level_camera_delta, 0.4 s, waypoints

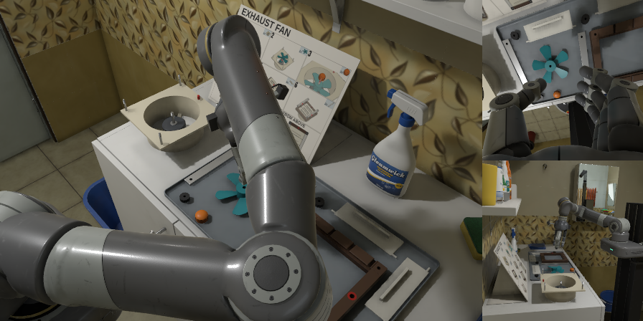R 5 626 629, 11 99 9, 41 3 -91, 58, tips 0 -43 176, 30 38 178, 0 38 178, -30 38 178. Camera 809, -1 71 70, 100 2 0

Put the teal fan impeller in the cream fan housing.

R492574542498507505490t500508499i500495499m500495499r500495499
